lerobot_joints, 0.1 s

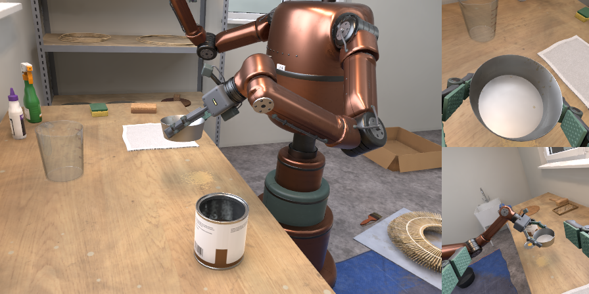R joints 48 46 -5 107 -68 69 -23, 489 -73 1371, 13 97 -19, 99 -15 -8, 138. L joints 21 47 9 91 -103 78 -43, 631 333 1045, 55 -52 -66, -72 -69 -5, 116. Torso joints 457. Camera 855 1224 1391, -33 -86 -40, -94 33 6
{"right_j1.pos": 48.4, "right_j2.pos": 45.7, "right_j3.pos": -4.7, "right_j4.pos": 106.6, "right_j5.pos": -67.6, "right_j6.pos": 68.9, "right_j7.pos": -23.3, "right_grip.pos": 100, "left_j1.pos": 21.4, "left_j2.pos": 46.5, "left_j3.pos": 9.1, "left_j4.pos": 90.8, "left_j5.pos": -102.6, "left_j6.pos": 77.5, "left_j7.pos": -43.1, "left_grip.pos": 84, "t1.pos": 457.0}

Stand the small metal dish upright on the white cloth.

{"right_j1.pos": 48.4, "right_j2.pos": 45.7, "right_j3.pos": -4.6, "right_j4.pos": 106.6, "right_j5.pos": -67.6, "right_j6.pos": 68.9, "right_j7.pos": -23.3, "right_grip.pos": 100, "left_j1.pos": 21.7, "left_j2.pos": 40.1, "left_j3.pos": 4.7, "left_j4.pos": 95.8, "left_j5.pos": -106.6, "left_j6.pos": 73.3, "left_j7.pos": -36.8, "left_grip.pos": 78, "t1.pos": 457.2}
